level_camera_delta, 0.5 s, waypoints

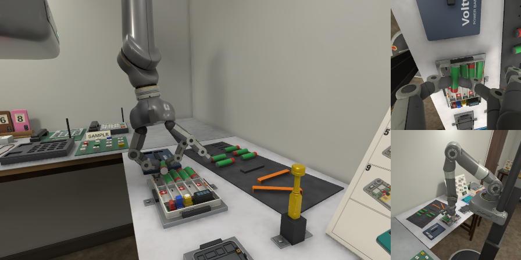R -88 216 501, 16 98 -7, 97 -14 20, 10, tips 0 -20 158, 30 111 167, 0 14 160, -30 111 167. Camera 270, -1 24 97, 100 3 0

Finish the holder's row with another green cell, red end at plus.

R487512482497480500490t500502499i500500500m500497499r500500500
